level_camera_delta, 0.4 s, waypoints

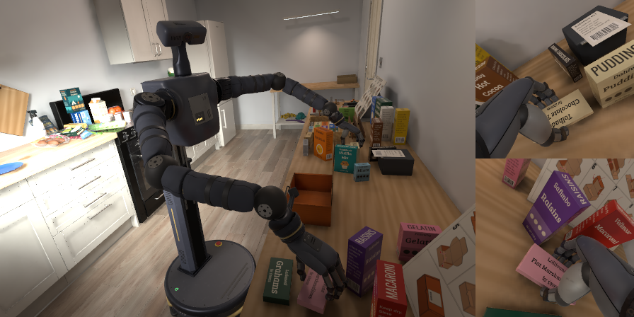R 135 501 444, -1 100 0, 88 1 -48, 52, tips 15 12 124, 21 78 125, 4 78 125, -13 78 122, -27 74 109. L 525 499 1234, -2 99 -15, -96 2 28, 48, tips 16 -15 124, 21 -78 125, 4 -78 126, -13 -78 121, -27 -75 109. Base. Camera 1401, -4 38 93, 99 10 0

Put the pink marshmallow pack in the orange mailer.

R502472596508512501485t499510499i499495500m501496499r501499500l500500500 L499441503500500500486t500493499i500503500m500503500r500501500l500500500 B500500500
